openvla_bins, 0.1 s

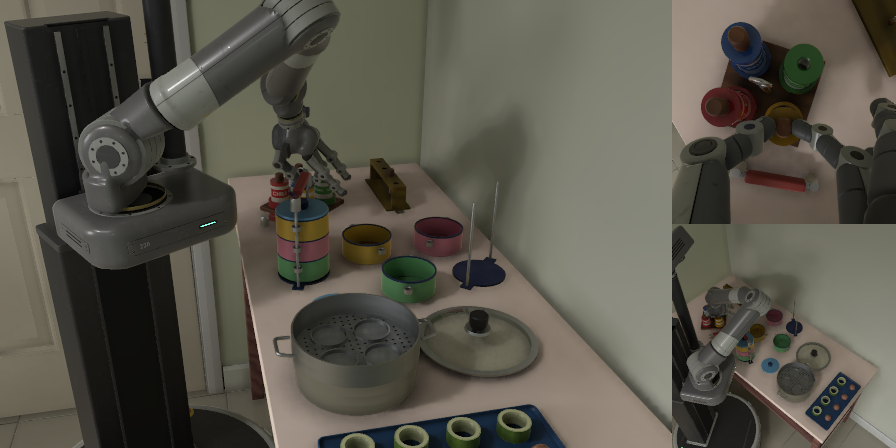R -80 -115 1665, 13 69 71, 95 13 -30, 16, tips 0 -21 175, 30 100 174, 0 18 177, -30 109 170. Base. Camera 707, -1 -91 -43

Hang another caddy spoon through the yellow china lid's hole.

128 128 128 128 128 128 2 128 125 129 128 128 128 128 132 129 128 127 128 128 128 128
